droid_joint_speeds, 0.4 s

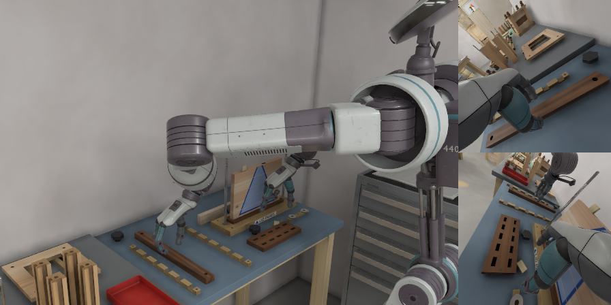R joints 92 48 -118 109 75 -23 -2, 563 -99 80, 0 0 -100, 40 92 0, 69, tips 22 -2 153, 21 122 155, 9 54 92. L joints 93 43 -119 92 60 -87 149, 655 360 54, 1 0 -100, -2 -100 0, 48, tips 21 -24 154, 30 -92 155, 6 -93 154. Torso joints 556. Base. Camera -467 1262 894, 65 -68 -33, -72 -70 3

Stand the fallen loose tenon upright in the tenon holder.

[-0.07, -0.03, 0.00, -0.07, -0.03, 0.04, -0.01, 0.62, 0.000, 0.032, -0.009, 0.000, -0.035, 0.001, 0.000, 0.000, 0.000, 0.00, 0.00, 0.00, 0.00, 0.00, 0.00, 0.00, 0.60, 0.000, 0.000, 0.000, 0.000, 0.000, 0.000, 0.000, 0.000, 0.000, 0.000, 0.000, 0.000, 0.000]
